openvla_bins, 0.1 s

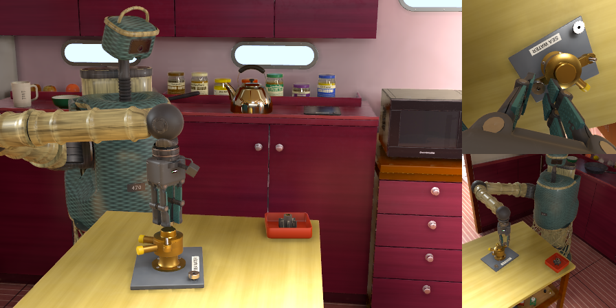R -153 150 1435, 0 97 24, -66 18 -73, 27. Base. Camera 610, 0 -97 -24

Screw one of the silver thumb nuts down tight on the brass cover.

128 128 128 128 133 129 32 128 128 128
